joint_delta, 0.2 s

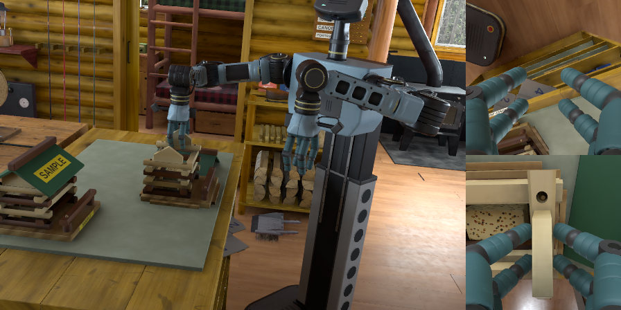R joints 76 42 -70 88 -101 99 -2, 529 -209 142, 0 1 -100, -70 -71 -1, 16, tips 19 -17 129, 19 16 129, -19 16 129, -19 -16 130. L joints 94 55 -79 91 -87 104 59, 505 288 236, 0 0 -100, 93 37 0, 32, tips 19 24 131, 19 -24 131, -19 -24 131, -19 24 131. Torso joints 773. Base. Camera 1328 992 629, -62 -71 -34, -77 63 8

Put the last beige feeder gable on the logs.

R492500496499495490498485t500512496i500481492m500481492r500518493 L500500500499500500500499t500500500i500500499m500500500r500499499 B500500500
